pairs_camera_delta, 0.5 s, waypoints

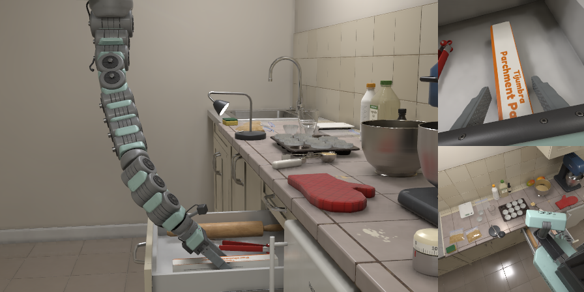R 19 348 1493, 71 68 20, 12 16 -98, 72. Base. Camera 1236, -1 -99 -16

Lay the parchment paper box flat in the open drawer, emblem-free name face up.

position x=-32 y=-74 z=-17 rotation rx=-0.1 ry=+0.0 rz=+0.1 grip=+11 | base forward=+0 left=-1 turn_left=+0.0
